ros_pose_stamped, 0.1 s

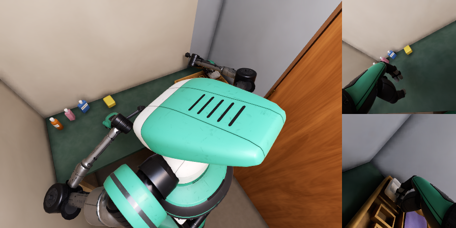R 362 -651 65, -22 -21 -95, -16 -96 25, 0, tips 15 41 123, 22 54 125, 6 53 125, -10 43 56, -22 41 51. L 366 66 179, 0 0 -100, -100 0 0, 27, tips 15 -26 124, 24 -68 125, 6 -67 125, -10 -41 66, -21 -40 60. Base. Camera -62 188 940, 35 -40 -85, -70 -71 4
right_pose: {position: {x: 0.3623, y: -0.6507, z: 0.0650}, orientation: {x: 0.984, y: -0.093, z: -0.102, w: 0.115}}
right_gripper: {position: 0.0000}
right_thumb: {thumb_x: 0.0148, thumb_y: 0.0407, thumb_z: 0.1233}
right_index: {index_x: 0.0218, index_y: 0.0539, index_z: 0.1250}
right_middle: {middle_x: 0.0060, middle_y: 0.0528, middle_z: 0.1250}
right_ring: {ring_x: -0.0101, ring_y: 0.0429, ring_z: 0.0558}
right_little: {little_x: -0.0217, little_y: 0.0414, little_z: 0.0512}
left_pose: {position: {x: 0.3665, y: 0.0665, z: 0.1787}, orientation: {x: -0.706, y: 0.708, z: 0.001, w: 0.000}}
left_gripper: {position: 0.0265}
left_thumb: {thumb_x: 0.0152, thumb_y: -0.0260, thumb_z: 0.1241}
left_index: {index_x: 0.0235, index_y: -0.0677, index_z: 0.1251}
left_middle: {middle_x: 0.0064, middle_y: -0.0674, middle_z: 0.1251}
left_ring: {ring_x: -0.0100, ring_y: -0.0407, ring_z: 0.0659}
left_little: {little_x: -0.0211, little_y: -0.0396, little_z: 0.0596}
base: {forward: 0.0000, left: 0.0000, turn_left: 0.000}

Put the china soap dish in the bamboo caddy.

right_pose: {position: {x: 0.3623, y: -0.6509, z: 0.0594}, orientation: {x: 0.983, y: -0.098, z: -0.099, w: 0.117}}
right_thumb: {thumb_x: 0.0162, thumb_y: 0.0719, thumb_z: 0.1072}
right_index: {index_x: 0.0194, index_y: 0.0352, index_z: 0.1159}
right_middle: {middle_x: 0.0047, middle_y: 0.0359, middle_z: 0.1149}
right_ring: {ring_x: -0.0104, ring_y: 0.0424, ring_z: 0.0560}
right_little: {little_x: -0.0211, little_y: 0.0409, little_z: 0.0516}
left_pose: {position: {x: 0.3665, y: 0.0666, z: 0.1787}, orientation: {x: -0.706, y: 0.708, z: 0.001, w: 0.000}}
left_gripper: {position: 0.0266}
left_thumb: {thumb_x: 0.0151, thumb_y: -0.0253, thumb_z: 0.1243}
left_index: {index_x: 0.0235, index_y: -0.0673, index_z: 0.1253}
left_middle: {middle_x: 0.0063, middle_y: -0.0675, middle_z: 0.1252}
left_ring: {ring_x: -0.0100, ring_y: -0.0407, ring_z: 0.0656}
left_little: {little_x: -0.0209, little_y: -0.0396, little_z: 0.0597}
